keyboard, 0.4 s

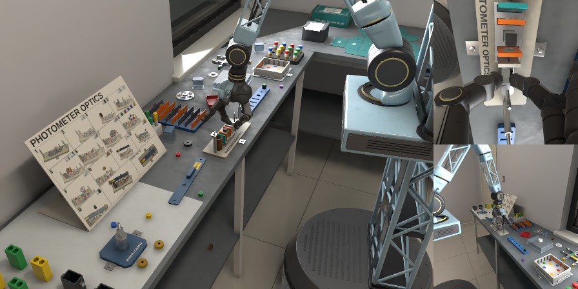R 49 838 1331, -6 100 3, -90 -6 44, 8, tips 0 -16 176, 30 103 174, 0 15 178, -30 100 175. Base. Camera 888, -1 58 82, 100 1 0

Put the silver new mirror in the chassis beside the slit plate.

> f8 s1 k1 x8
